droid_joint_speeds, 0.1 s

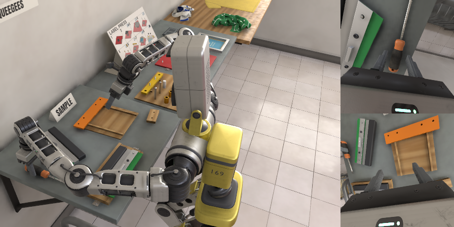R joints 139 42 -114 117 -74 71 73, 426 -135 1023, 40 9 -91, -4 -99 -12, 80. L joints 87 19 -70 47 -106 102 -159, 600 193 889, 0 0 -100, 9 100 0, 50. Torso joints 300. Base. Camera -77 853 1861, 19 -75 -63, -96 -29 5

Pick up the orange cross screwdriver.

[0.00, 0.00, 0.00, 0.00, 0.00, 0.00, 0.00, 0.28, -0.08, 0.00, -0.03, -0.02, -0.02, -0.10, -0.01, 0.55, 0.000, 0.000, 0.000, 0.00]
